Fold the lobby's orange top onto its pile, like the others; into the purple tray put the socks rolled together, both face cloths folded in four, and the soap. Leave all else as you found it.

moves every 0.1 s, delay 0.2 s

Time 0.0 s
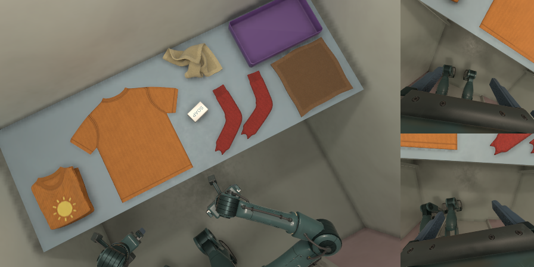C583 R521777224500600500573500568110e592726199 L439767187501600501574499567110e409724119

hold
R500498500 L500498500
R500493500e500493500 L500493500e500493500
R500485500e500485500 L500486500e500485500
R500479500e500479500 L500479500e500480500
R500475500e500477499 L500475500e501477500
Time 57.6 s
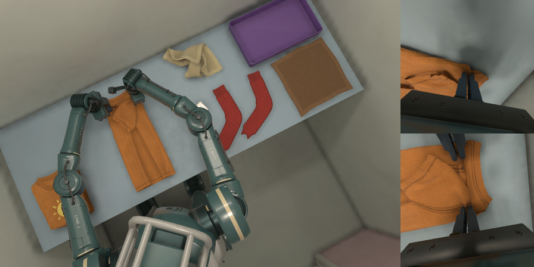C583 R430815329481598491455499589005e500749290 L403814317519598510455499589005e393745238

R500505500500500500500
hold
hold
hold
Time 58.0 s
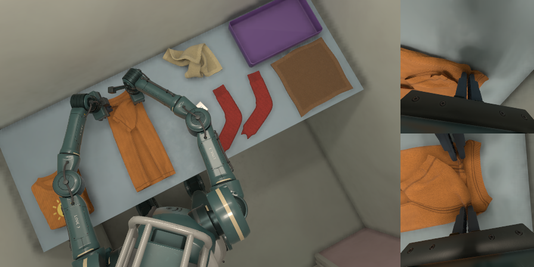C583 R430815330481598491455500589006e499749290 L403814317518598510455499589005e393745238

L500504500
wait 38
R501499499500500499492 L500499499499500500492
R502492498 L500492497
R503484496 L501484495
R503478494 L502478493
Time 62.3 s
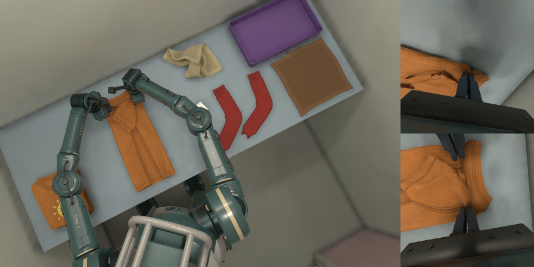C583 R431813329482598491455500589005e500748291 L403813316518598509455500589004e391744237

R504476492 L503477492
R505477491 L504478490
R506478489 L505479488
R506479488 L505480487
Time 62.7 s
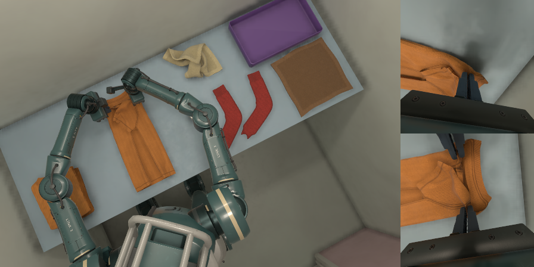C583 R432804326482598491455500589005e506744293 L404803313518598510455499589004e384736234

R507482488 L505482487499500499500
R507485488 L505484488
R505488491e511490502 L505488490
R504491493e506491502 L503492492
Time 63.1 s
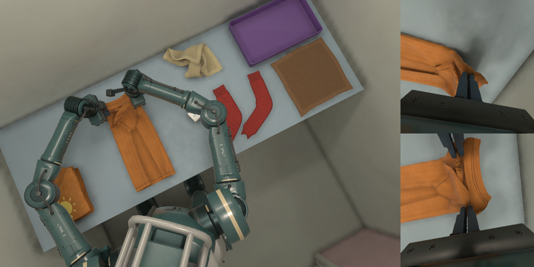C583 R435796320482598491455500589005e513741295 L406795307519598509455500589004e378731230

R502496496e502497501 L502496495
hold
hold
R500500500
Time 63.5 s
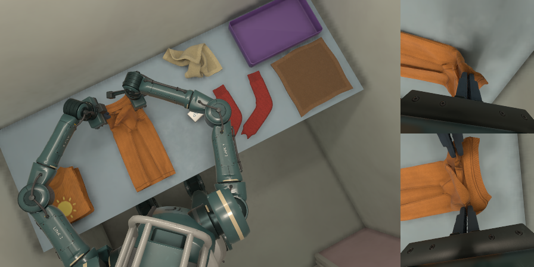C583 R436793319482598491455500589005e515739295 L407793305519598509455500589004e376729228

hold
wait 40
R502493495501500500500 L502493495501500501500
R505485488501500501500 L505485488
R509478481502500502500 L509478481502500501500
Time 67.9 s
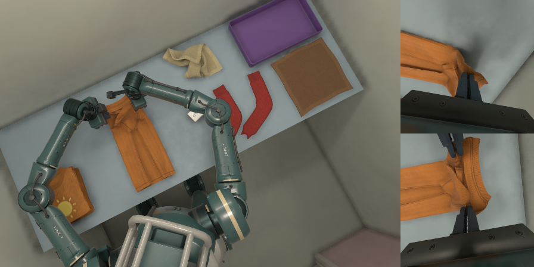C583 R436793318482598491455500589005e515738296 L407793305519598509455500589004e375728228

R512476477503500502500 L511477476503500501500
R513479474503500501500 L513480472503500502500
R514484472502499501500 L513484470502500502500
R515487470502499502500 L514488468502500501500
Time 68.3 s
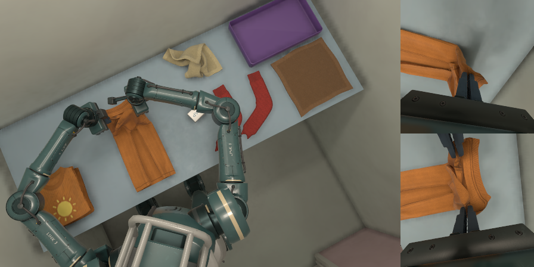C583 R440784310479598495455495589005e525734296 L411784296517598513455495589004e369720221

R516490468502500502500e521492499 L515491467502501501500e489485482
R516493467502500501500 L516493466502501501500
R516496467502500501500 L515496466502500501500
R515502467502500501500 L515502466502500501500
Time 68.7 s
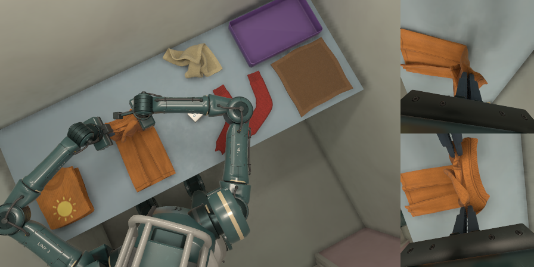C583 R446779296477597498455491589005e534732296 L418779282514597517456491589004e364714213

R515508467502500501500 L516507467502500501500
R515514469502500501500 L515513467502500501500
R515517470502500501500 L514517468502500501500e497499495
R513519471502500501500 L513520470502500501500e499500498
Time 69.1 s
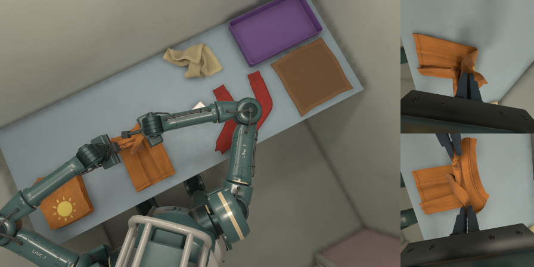C583 R453781282476597502455487588005e539733295 L424780268513597521456487589004e361713208

R512521473502500502500 L513521473502500501500
R512524476502500502500 L512524475502500501500
R511526478502500501500e500509499 L511526476502500501500
R508526480502500501500e498511500 L509526479502500501500
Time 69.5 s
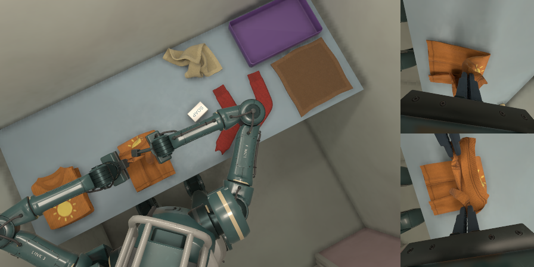C583 R458789269474596505456483588005e542738294 L430789255511596524456483588004e361714209

R507524483502500501500 L507525483
R506520488 L506521487501500501500
R504515492 L504516491
R502508496 L502508496
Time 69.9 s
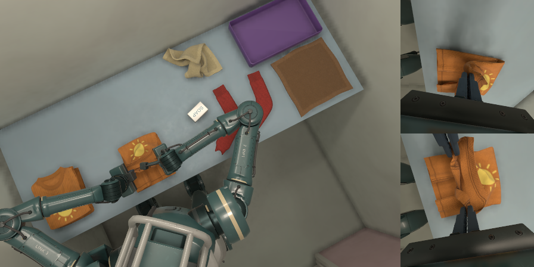C583 R462800261472596508456480587005e541743294 L434800247510596527456480588004e362720212

hold
R500500500
hold
R500500500501500501500
hold
